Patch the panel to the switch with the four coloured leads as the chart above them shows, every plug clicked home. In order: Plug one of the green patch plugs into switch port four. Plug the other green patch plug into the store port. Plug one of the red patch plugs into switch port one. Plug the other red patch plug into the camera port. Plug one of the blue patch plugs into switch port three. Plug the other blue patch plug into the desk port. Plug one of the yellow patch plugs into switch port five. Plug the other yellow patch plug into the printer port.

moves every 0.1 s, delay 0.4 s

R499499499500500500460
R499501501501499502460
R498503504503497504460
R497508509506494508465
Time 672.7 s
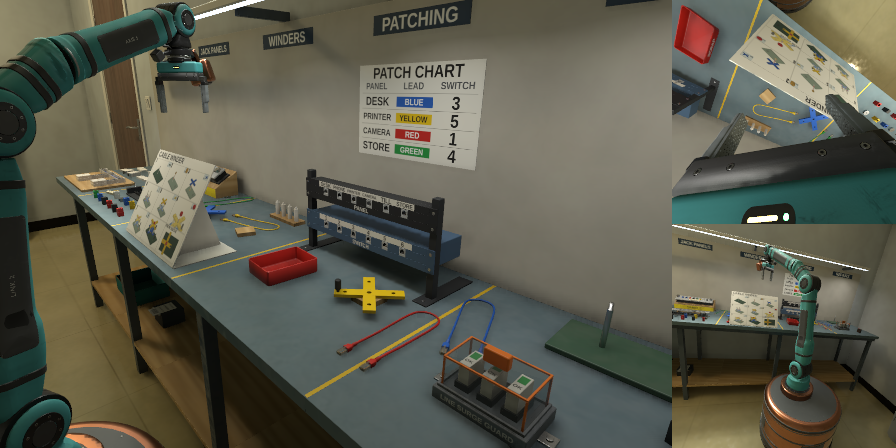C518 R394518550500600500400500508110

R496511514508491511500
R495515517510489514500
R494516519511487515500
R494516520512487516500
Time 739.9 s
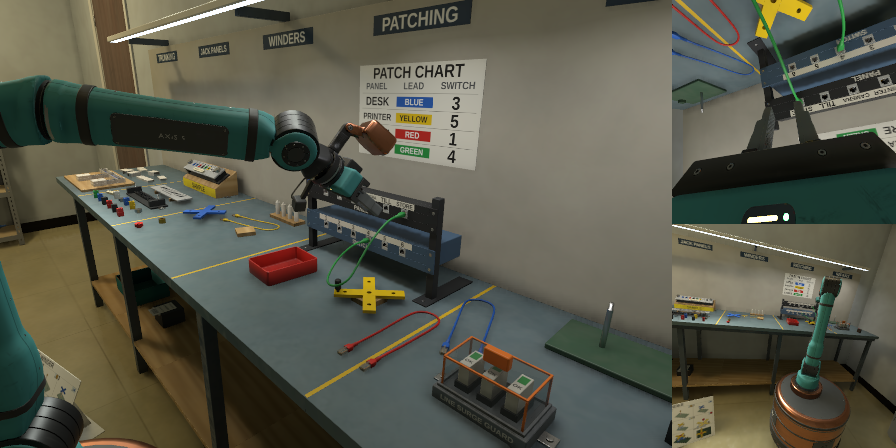C518 R520562454566566536454498589028

R499508484500526502500
R498508484500526502500
R498508484500526502500
R497508484500526503500
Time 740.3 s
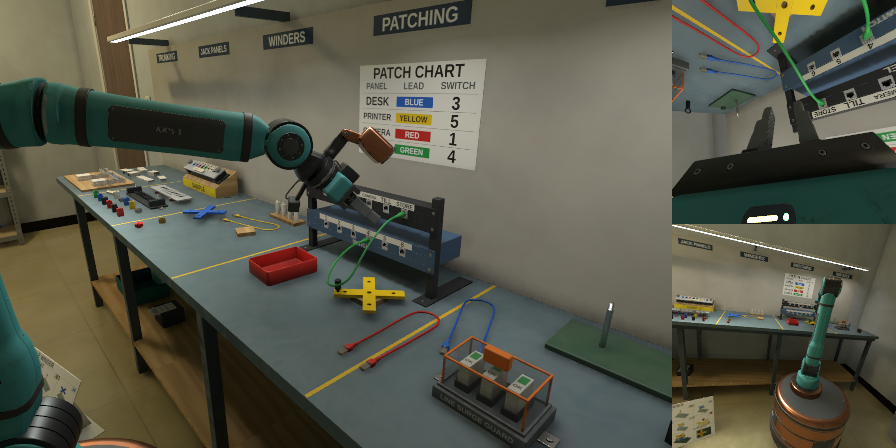C518 R520565449572568517480497598028

R497508484500526503500
R496508484500526503500
R496508484500526502500
R496508484500526502500
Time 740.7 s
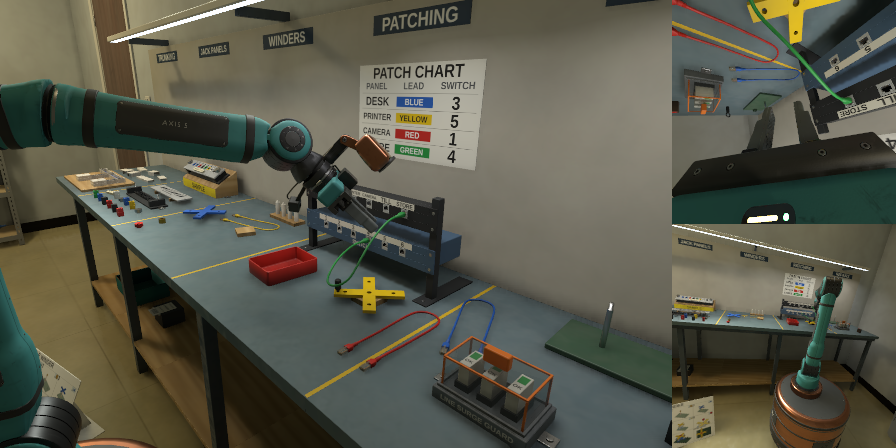C518 R519568445572569496508497600028

R496508485500526502500
R495508485500526502500
R495508485500526502500
R495508485500526502500
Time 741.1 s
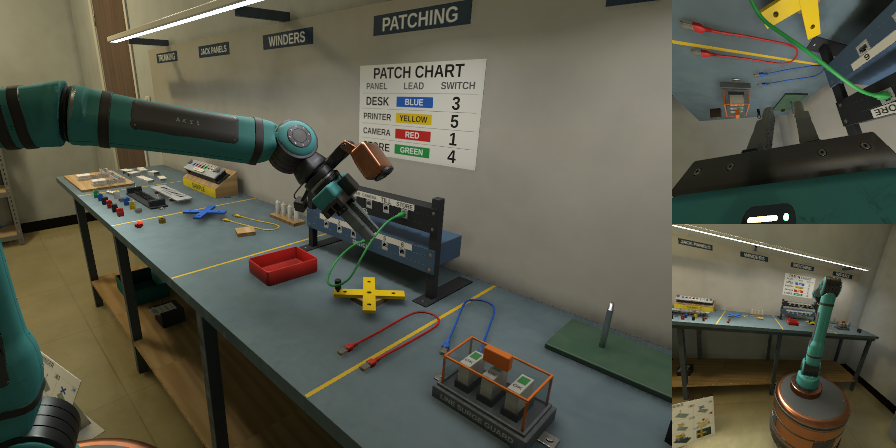C518 R518571440566572477536497593028

R495508485501526502500
R494509486501526502500
R494509486502526502500
R494508487502526501500
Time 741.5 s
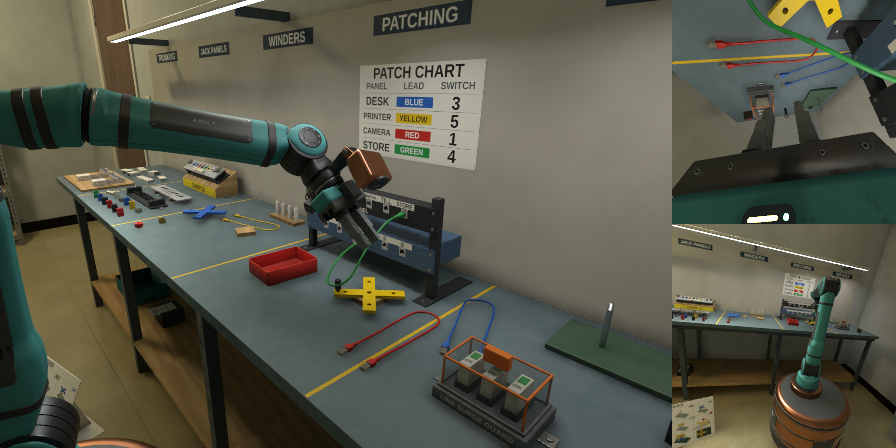C518 R517574435555573460560498580028

R494508487502526501500
R494508487502526501500
R494508487502525501500
R494508487502525501500
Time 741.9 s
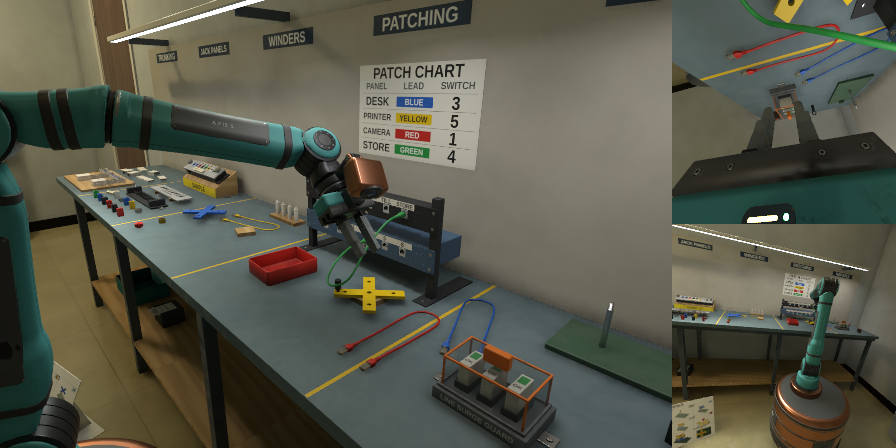C518 R516578431541575448580498559028

R493508488502525500500
R494508489502526500500
R493509489502526500500
R494509489502526500500
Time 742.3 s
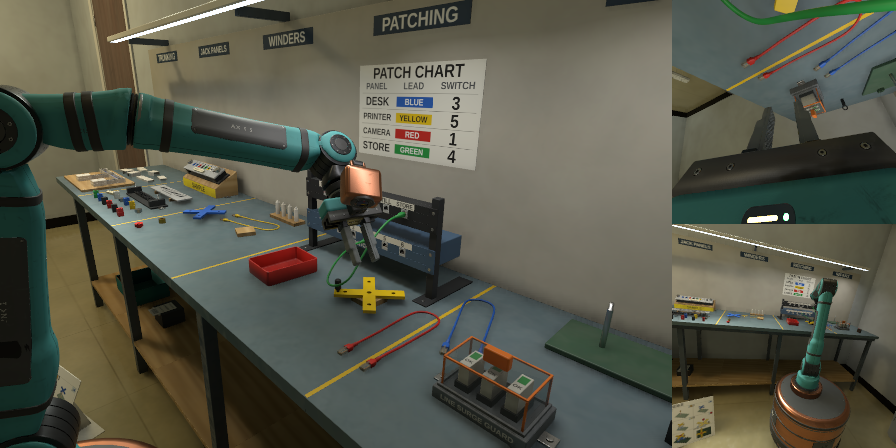C518 R514581427524576440594498535028

R494508489502526500500
R494508490503525500500
R494508490503526500500
R494508490503526500500
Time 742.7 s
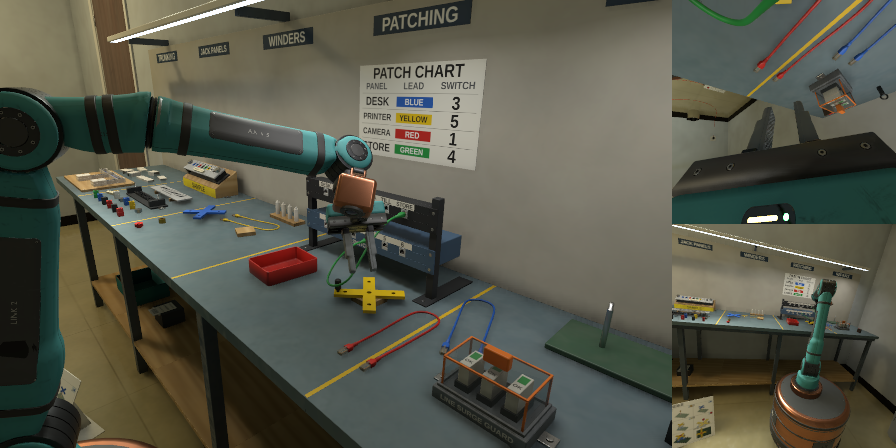C518 R513584424507578438600497507028

R494509490502526500500
R494509491502525501500
R494508491503525500500
R494508491503525500500
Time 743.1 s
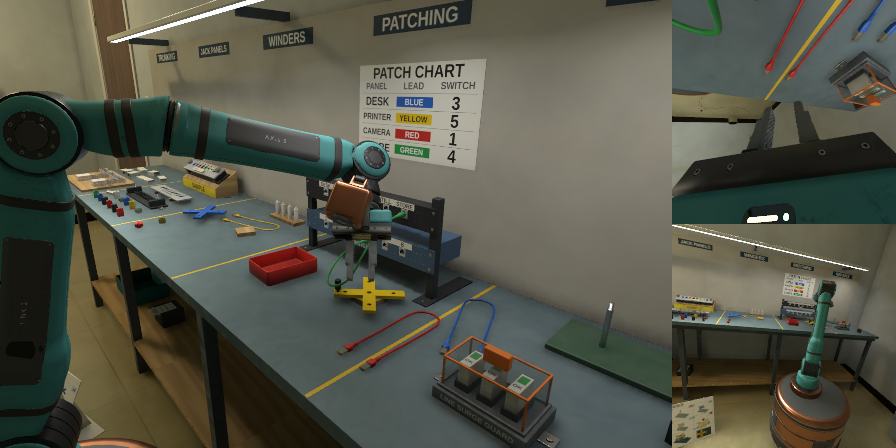C518 R511586421490580440598497479028

R495508491503525500500
R495507492503525500500
R496507493502522500500
R496505494502518500500
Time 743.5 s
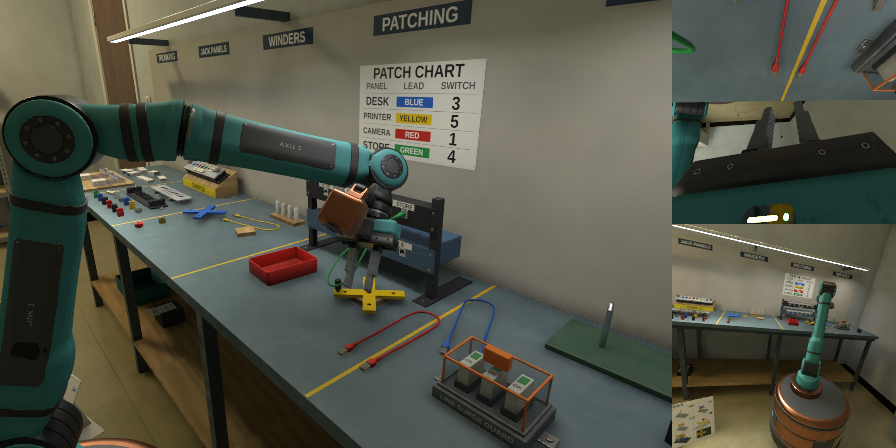C518 R509590418474581448588498453028

R497503496501512500500
R498501497
hold
hold
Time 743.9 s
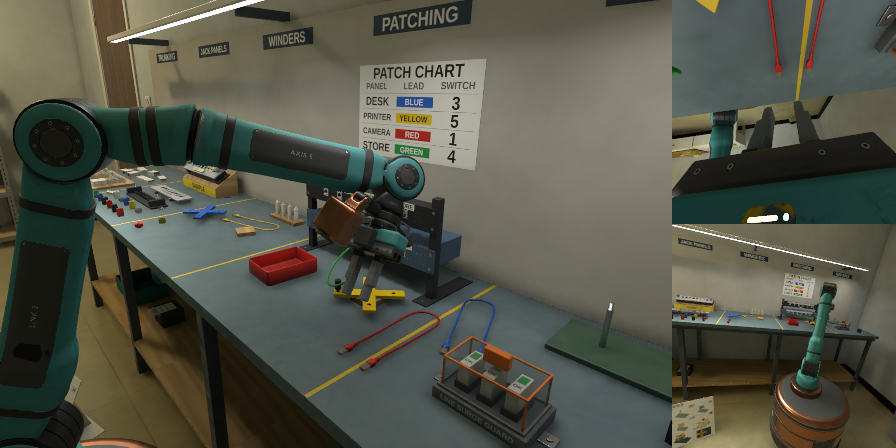C518 R508592416462583458573499431028

hold
hold
hold
hold
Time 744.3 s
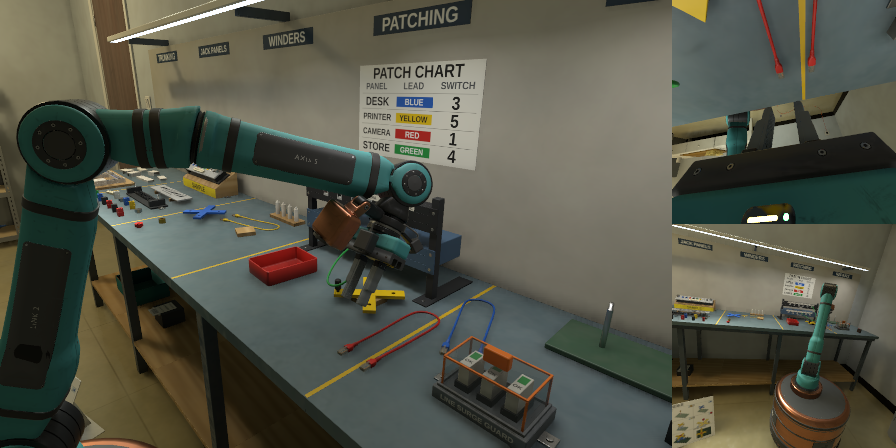C518 R508593415459583462567500426028

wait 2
R498509498498500502493
R497520497496500505500
R495535496493501508500
R495543495492501510500
R495543495492501510500
R496536495493500508500
R497526497495500505500
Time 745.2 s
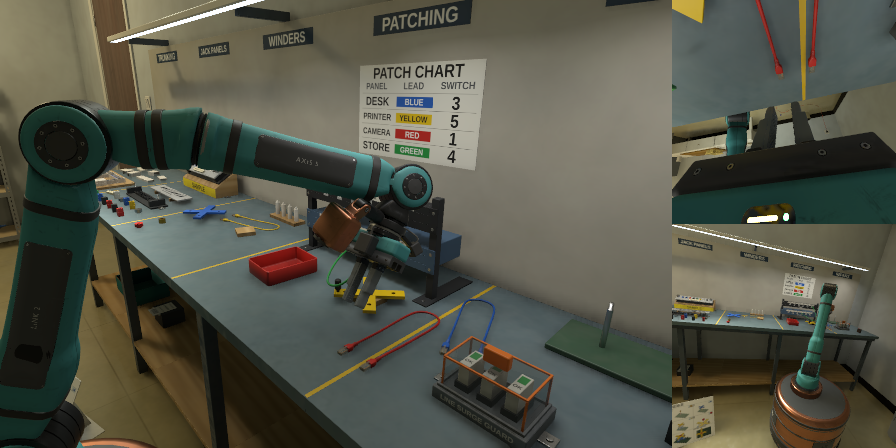C518 R507597415456581460567500426021

R497518498
R498513498
R499511499
R499508499
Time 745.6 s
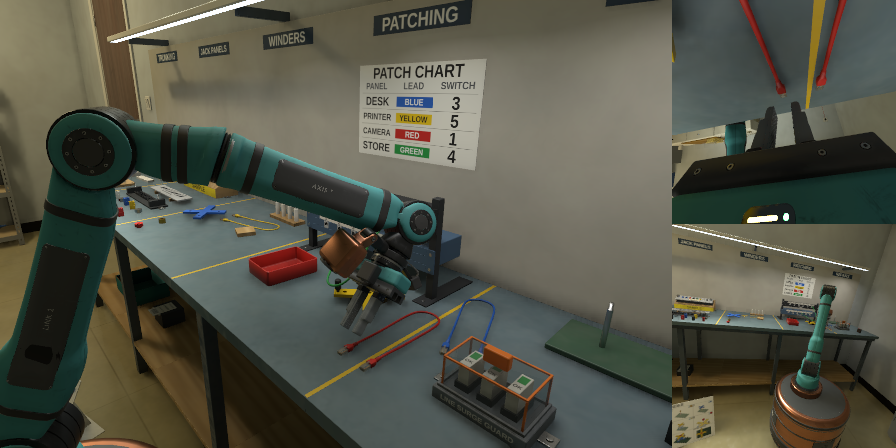C518 R506610414448572454567500425021

hold
hold
R499499499500500500479
hold
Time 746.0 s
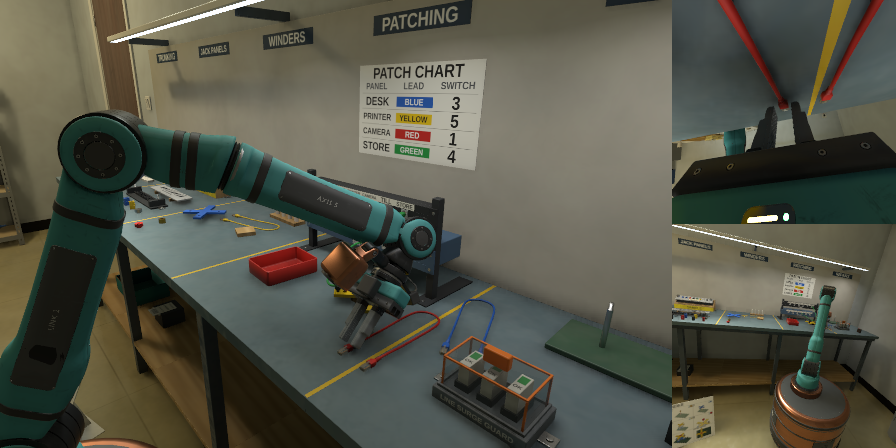C518 R506615413447571453567500425021

hold
hold
hold
hold
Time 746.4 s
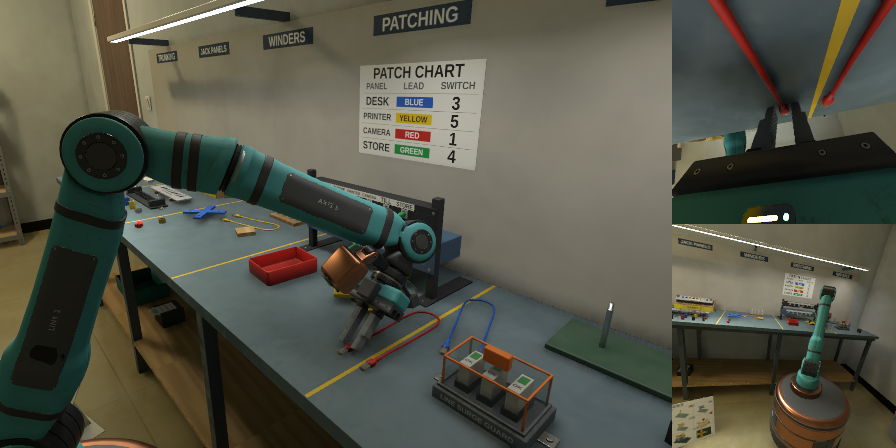C518 R506616414447570453567500425012

R499492499
R500483499
R503472498501497499500
R507464497502494499500
R511457496503491498500
R515453495504488498500
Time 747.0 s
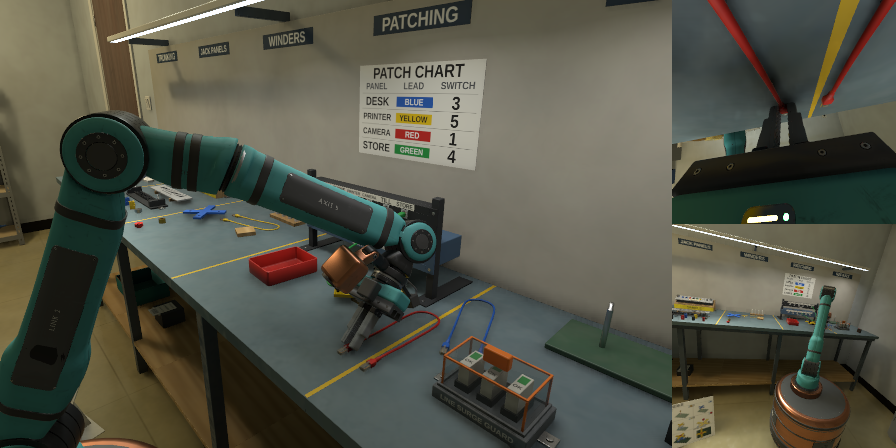C518 R506614413447570453567500425012

R519447493505485497500
R522443493505482496500
R524440492505480496500
R524440492505478496500
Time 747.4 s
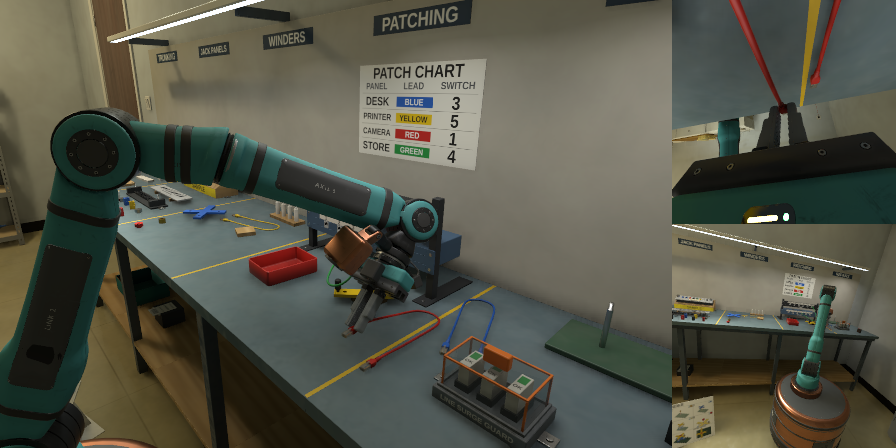C518 R509602413452573451572501431012

R523441491505476496500
R521441491504475496500
R517441491503474496500
R514442492502474497500
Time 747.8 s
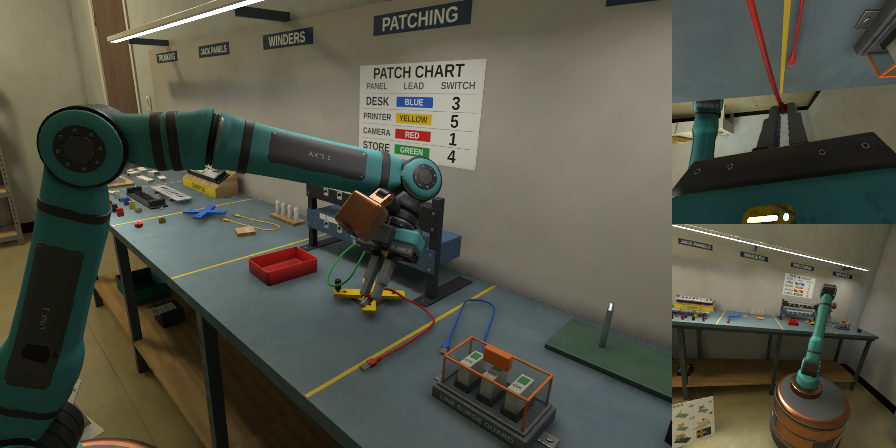C518 R517584411465577447585502447012

R510442492501474498500
R507442493500474498500
R504443493499474498500
R501443493498474498500
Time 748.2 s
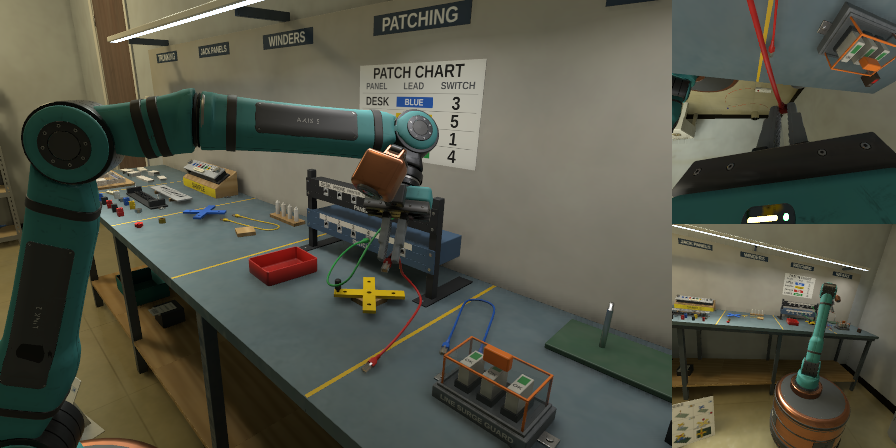C518 R523566408483581443596500473012

R499443493497474498500
R498444494497474498500
R498444494497473498500
R497444495497474499500
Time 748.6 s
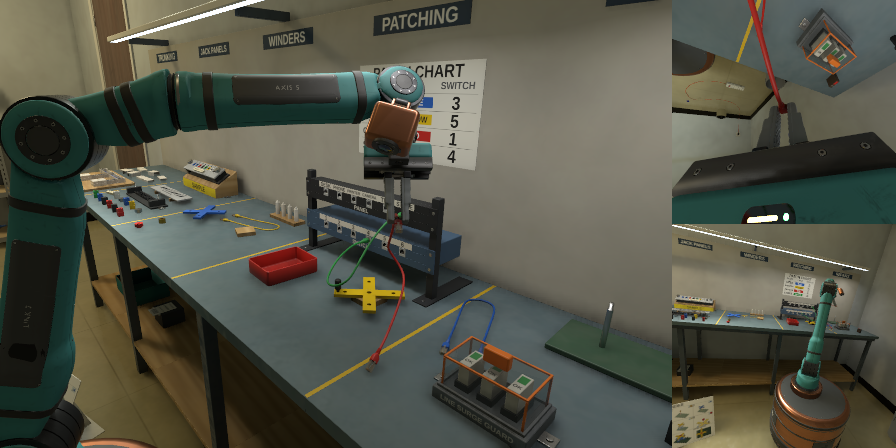C518 R525548406501581441600499501012

R496444495497474499500
R496446496497474499500
R494448498497474498500
R492451501497474498500
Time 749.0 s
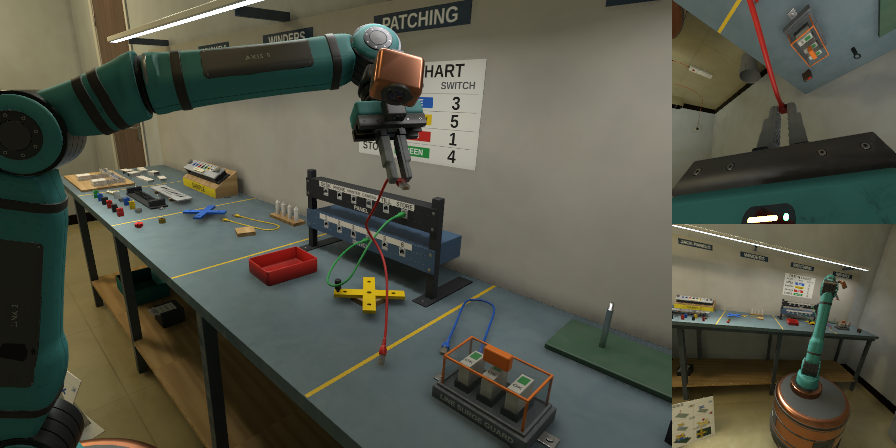C518 R525531405520579441596498530012

R489455505497474498500
R486459508498474499500
R483465513498473499500
R479470517499473499500
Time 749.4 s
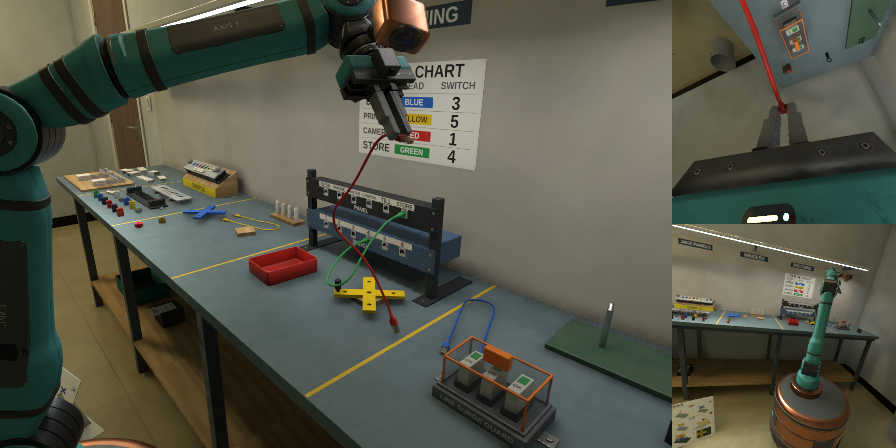C518 R524515404536577447583499555012

R474477522499473499500
R470482527500474499500
R467487531500474499500
R465491534500474499500
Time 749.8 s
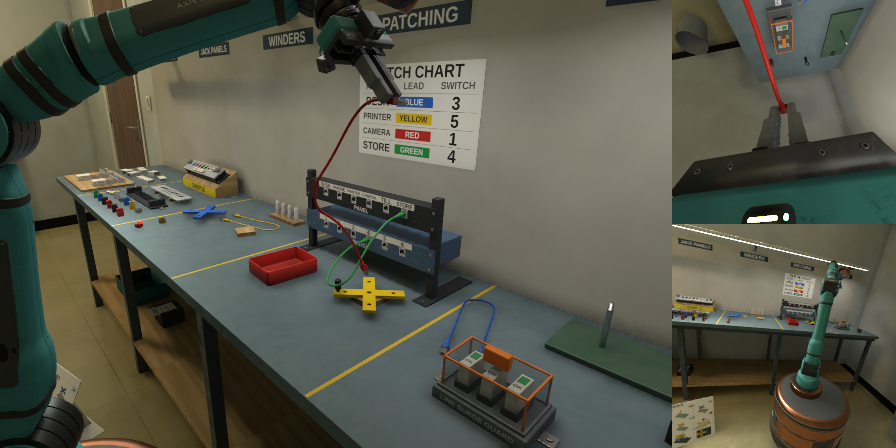C518 R519503408551575458564500577012

R463493536500474500500
R461496537501474500500
R459498539501473500500
R458498539501473500500
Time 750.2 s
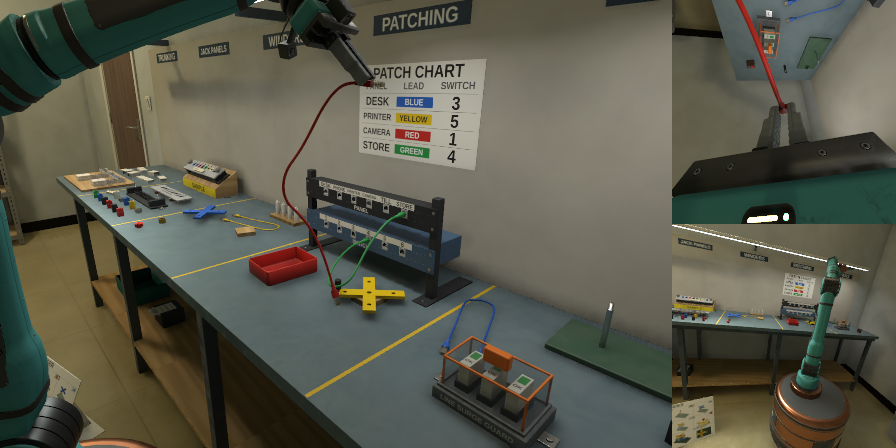C518 R510499417562574473540500592012

R457499540501473500500
R458499541501474501500
R457499541501474501500
R459499539501475501500
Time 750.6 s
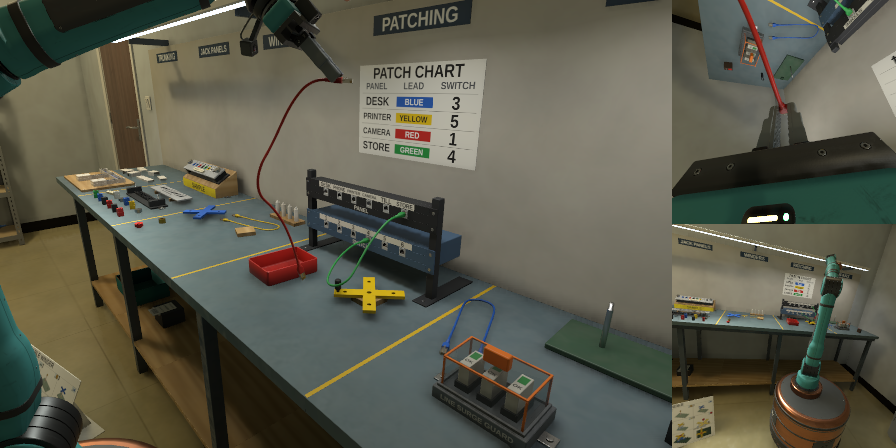C518 R498498430567574492512501599012

R470499528501481500500
R482499515
hold
hold
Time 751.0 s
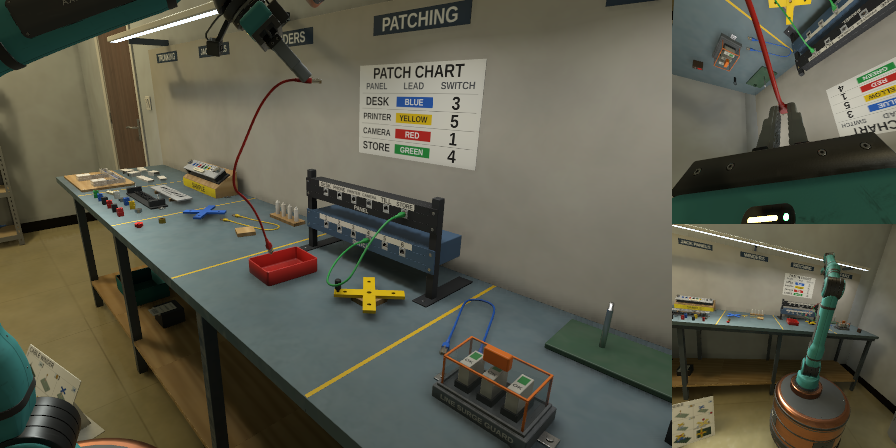C518 R485498443566574511483501599012

R499499499
hold
hold
hold
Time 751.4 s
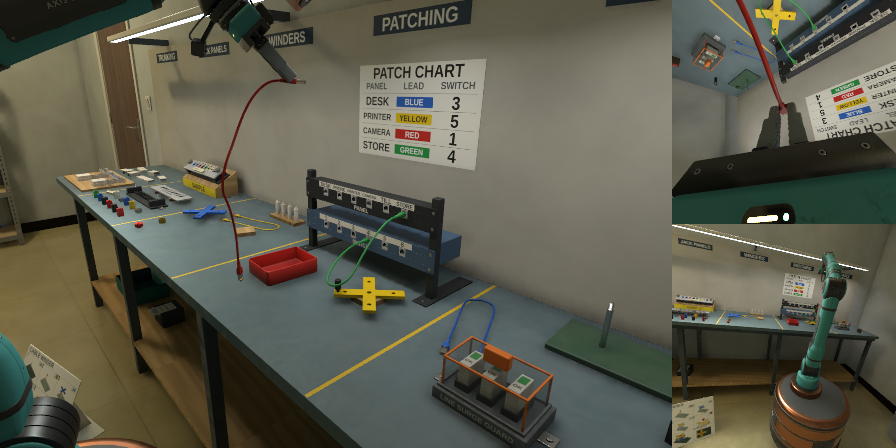C518 R481498447565574518474500597012

R486499511500492500500
R473499524500484500500
R461499535500477500500
R456498539500474500500
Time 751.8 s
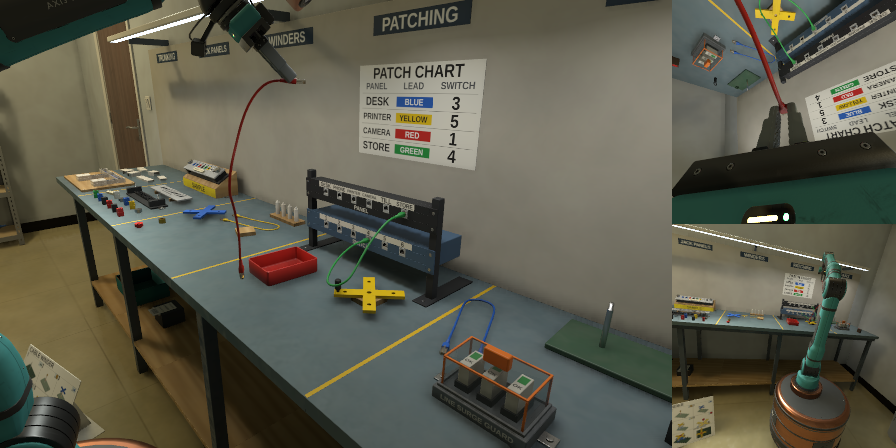C518 R481498447565574518474500597012

R456499540500473501500
R456499540501473501500
R457500538501474501500
R459502536501475500500
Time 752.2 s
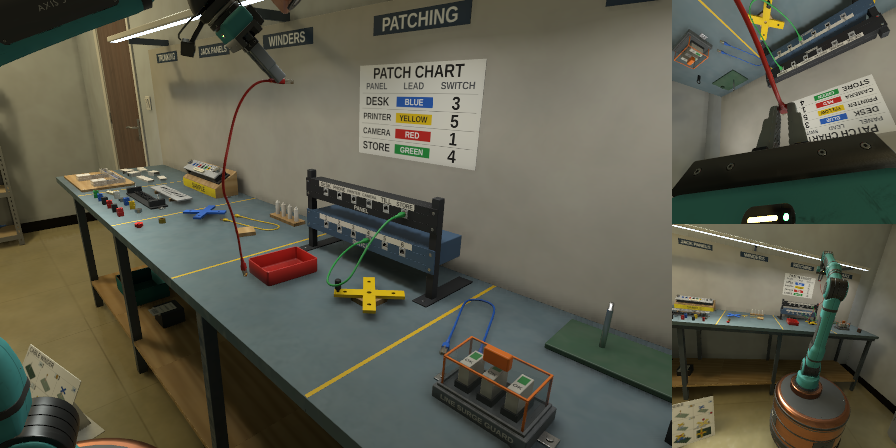C518 R471498456561574529456501590012

R463506531501478500500
R469511526501481500500
R475515521501485500500
R480518517501488500500
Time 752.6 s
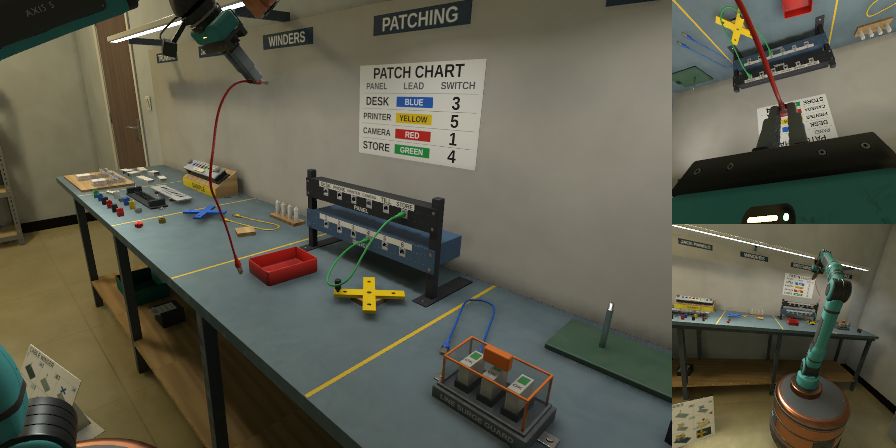C518 R458498469550574545433501574012

R485521512501491500500
R489524508502494500500
R494527504
R496528502502498499500
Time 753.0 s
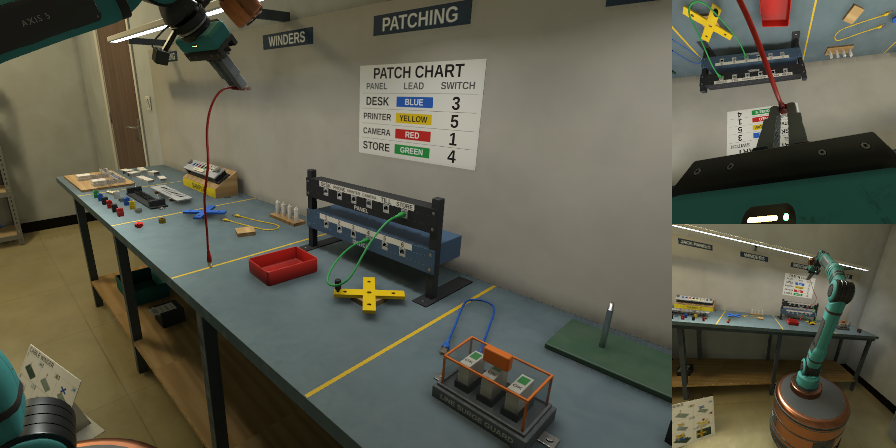C518 R449502476541574554420501560012

R498529500
R499531499502500499500
R500534499501500499500
R500539499501500499500
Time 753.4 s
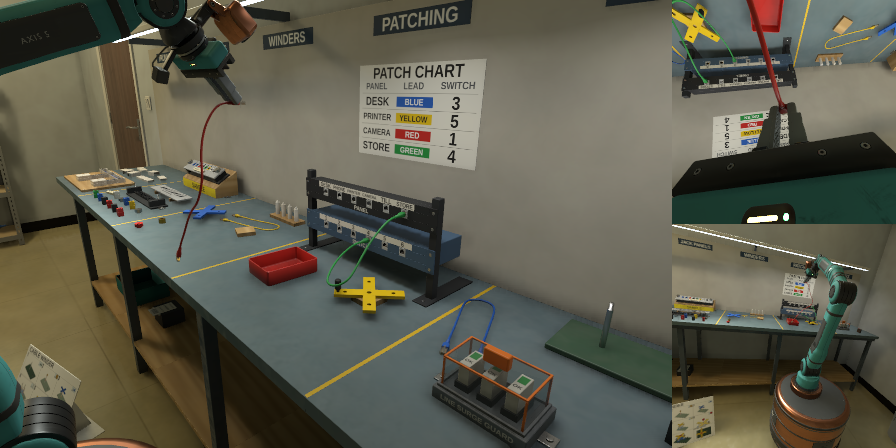C518 R446510479538573557417500556012

R500546499
R500552499
R501557500501500500500
R503560503
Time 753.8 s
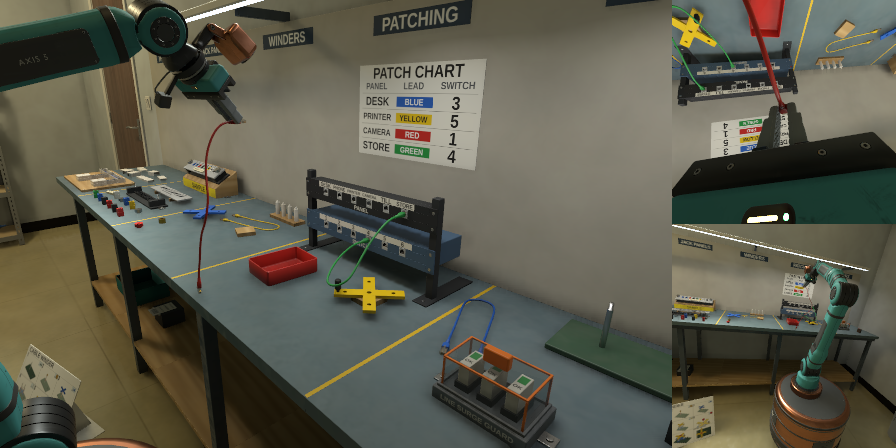C518 R446521479539571558417500556012

R508563507501501499500
R512565512501502499500
R518564518501503499500
R522561524502504499500
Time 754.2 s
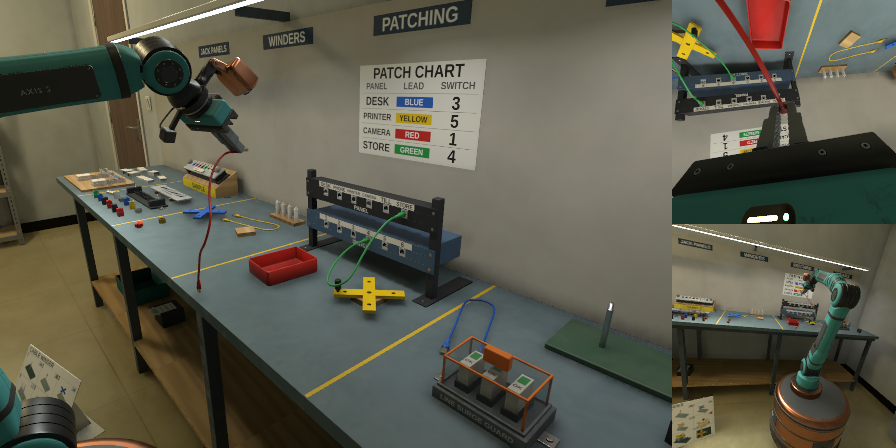C518 R446539480539571559417500555012

R527557531502504498500
R531552535503505498500
R535548540503505498500
R538545543503506498500
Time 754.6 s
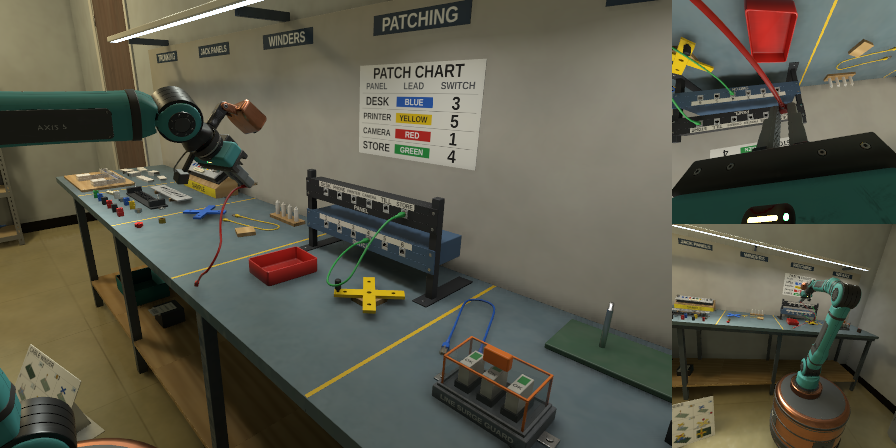C518 R451559485541569559418500558012

R538540543503505497500
R538535542503505497500
R536530539503504497500
R534526537502504498500
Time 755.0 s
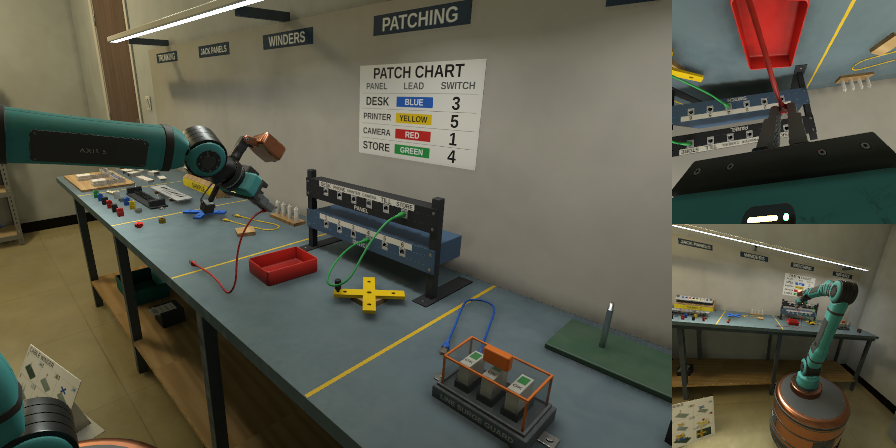C518 R462575497546567558422500562012

R532522533502503499500
R528518529
R522513522501502499500
R517509516501501499500
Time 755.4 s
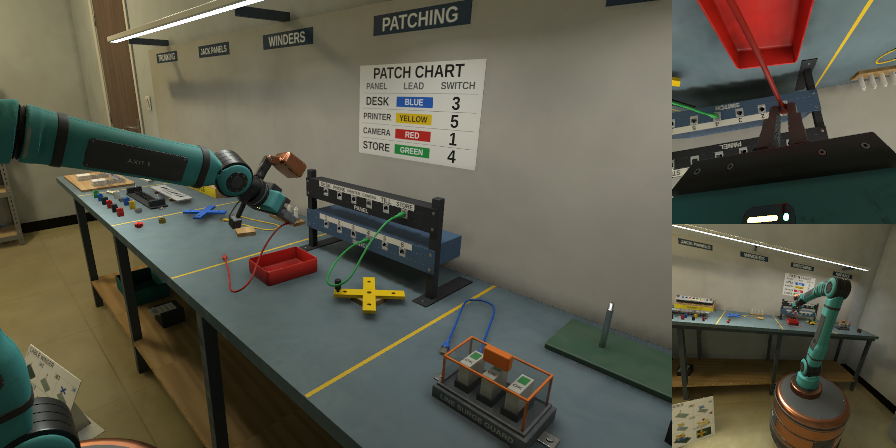C518 R474586510551564558425500566012

R512506512
R510504509
R507503506
hold
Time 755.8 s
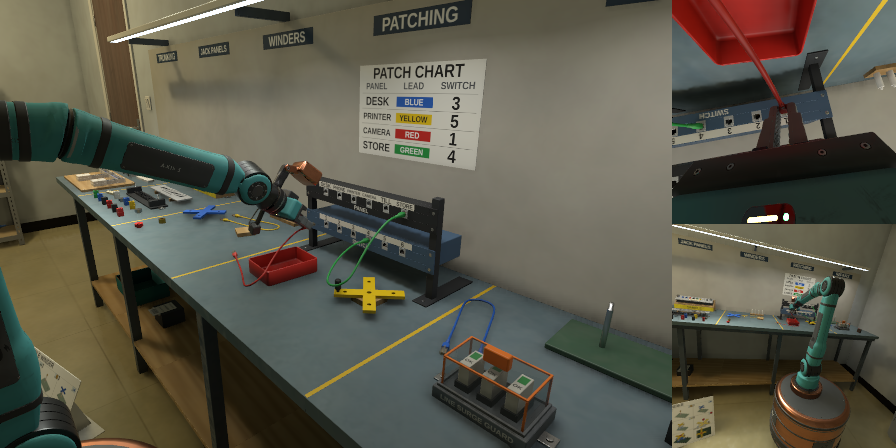C518 R482592518552563557426500568012

hold
hold
hold
hold
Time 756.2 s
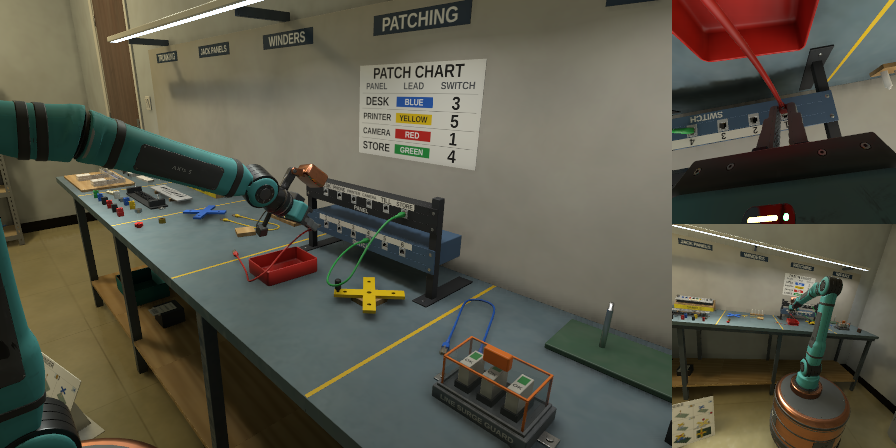C518 R485593521553563557426500568012

R502499502502498499500
R506499505503496497500
R509499507503496497500
R509499507
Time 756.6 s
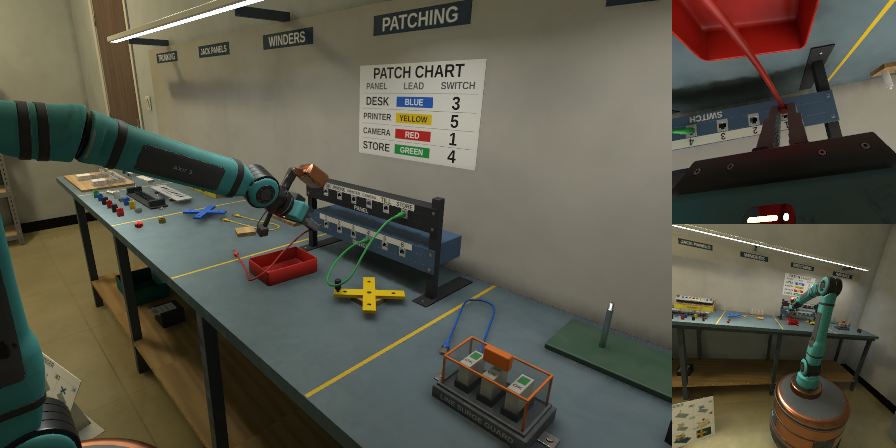C518 R485593521553563557426500568012

R507498505
R505498504
R503499502
R502500500
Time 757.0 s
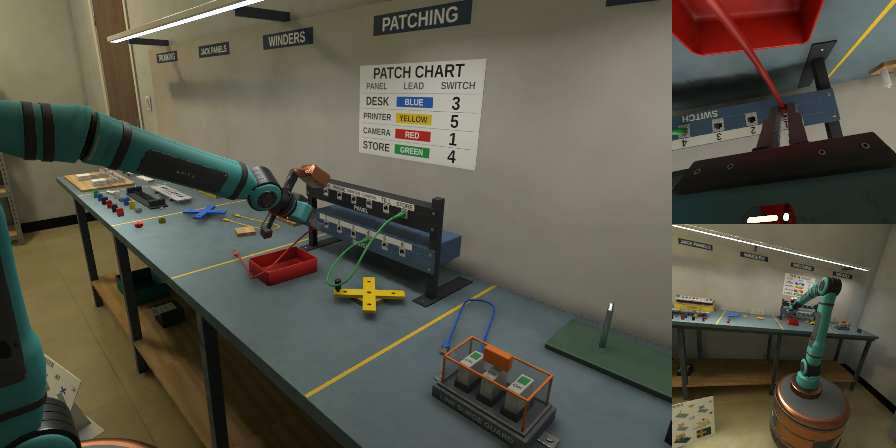C518 R488593523552560561424500565012

R502501499
R502501498
R502502498
hold
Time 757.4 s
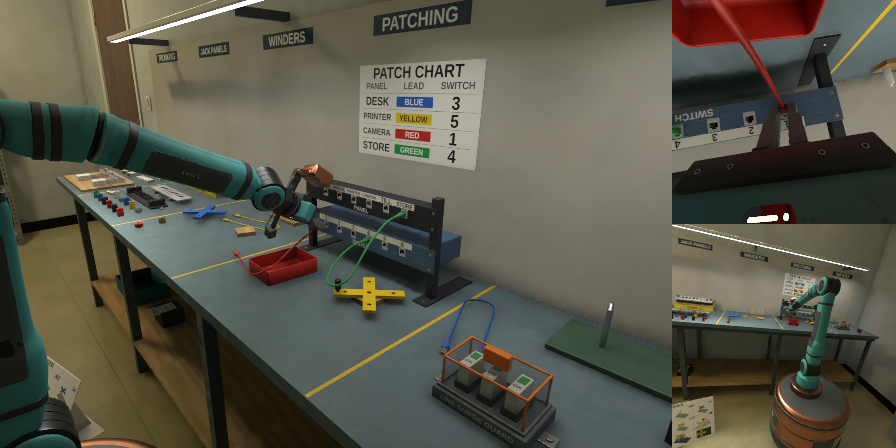C518 R489593524552560561424500565012

R500499499498503502500
R500498501495506505500
R499496502493510507500
R499495504492512508500
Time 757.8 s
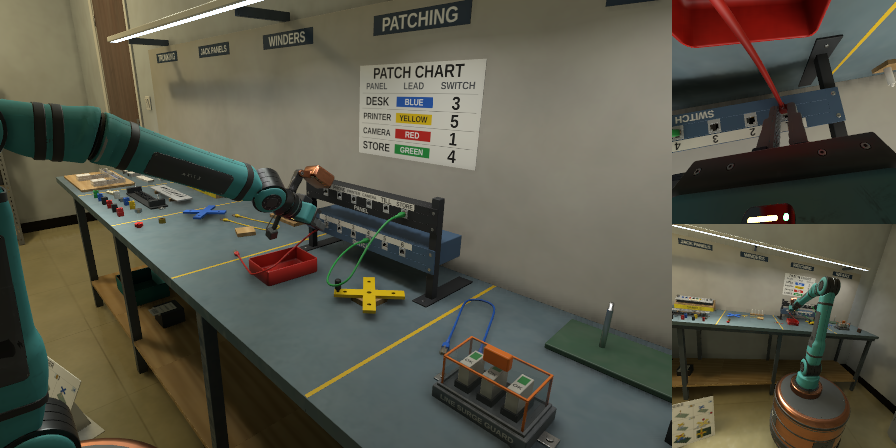C518 R489594524552559561424500565012

R499494503493511507500
hold
hold
hold
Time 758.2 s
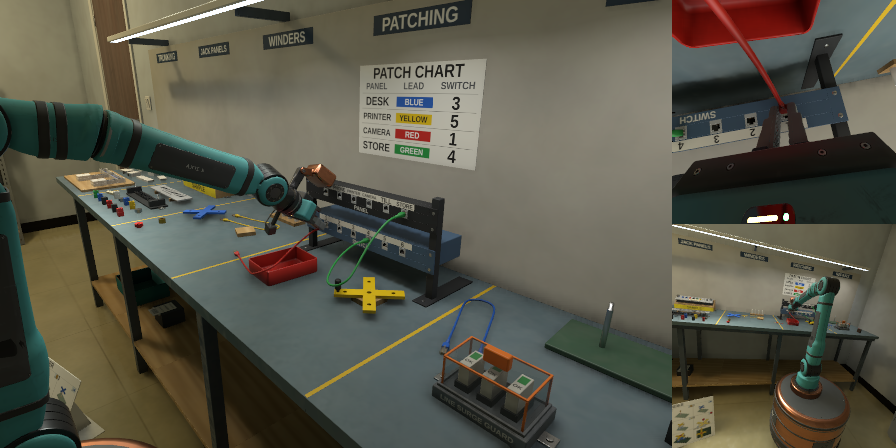C518 R489594525553566553429499571012

hold
hold
R501497501
R503497503
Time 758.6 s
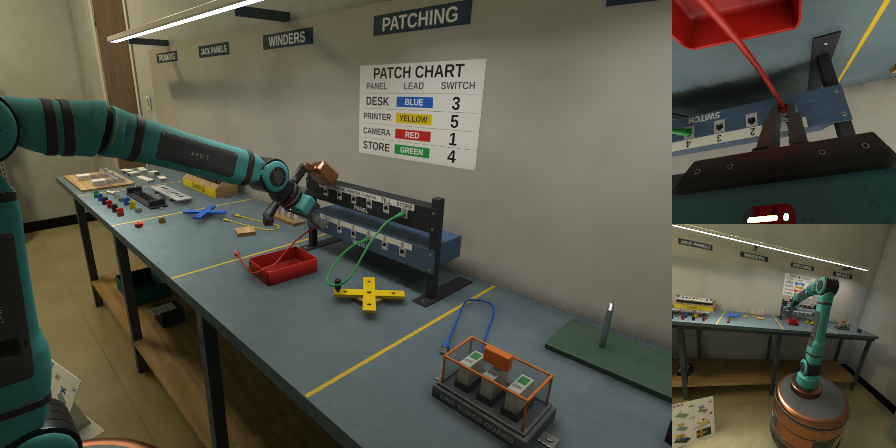C518 R490593525553571547434500575012

hold
R502497502500500500510
R500497500499500500507
hold
R499499499
